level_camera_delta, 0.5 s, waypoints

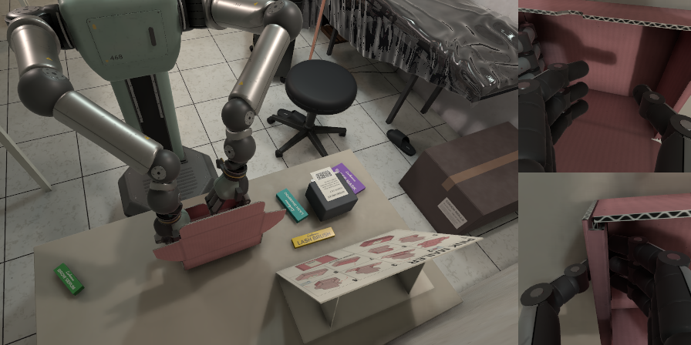R -174 873 373, -1 100 0, 92 1 39, 8, tips 0 -14 143, 23 12 145, 0 12 145, -23 11 145. L -35 804 427, -14 96 -26, 91 22 34, 46, tips 0 39 148, 23 -24 147, 0 -24 147, -23 -24 147. Base. Camera 898, 6 81 58, 100 -7 0

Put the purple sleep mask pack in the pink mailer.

R500500499500500501525t500487501i500514501m500513501r500513501 L501485508501498493488t500488497i500499500m500499500r500500500 B500500500
